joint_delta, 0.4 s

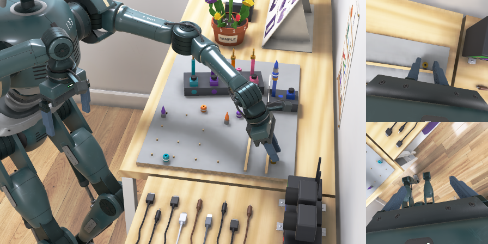R joints 128 50 -101 114 -60 97 -116, 368 -195 1089, 0 0 -100, 0 -100 0, 110. L joints 83 20 -93 42 -111 65 52, 709 258 849, 39 18 -90, 41 -91 -1, 31. Torso joints 342. Base. Camera 1330 -985 1967, -49 64 -59, 80 60 -1

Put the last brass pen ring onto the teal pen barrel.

L490501498502496490505500 B500500500
